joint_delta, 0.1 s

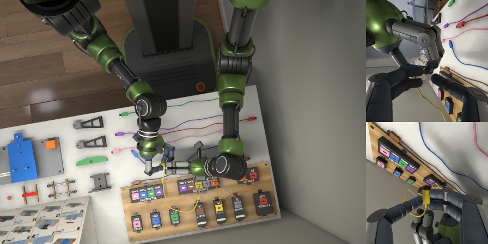R joints -30 -17 125 -52 -60 -88, 501 -86 120, 64 24 -73, -63 70 -33, 8, tips 0 -14 129, 12 12 130, -12 10 130. L joints -13 13 93 34 -99 -79, 508 -81 132, -14 -95 -27, 8 26 -96, 13, tips 0 16 130, 12 -15 130, -12 -14 130. Torso joints 635. Base. Camera 461 -22 1401, -7 2 -100, 17 98 0

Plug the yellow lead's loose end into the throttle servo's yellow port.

R499501500500499500492t500505497i500496498m500497498 L485500494497514509501t500501500i500499501m500500500 B500500500
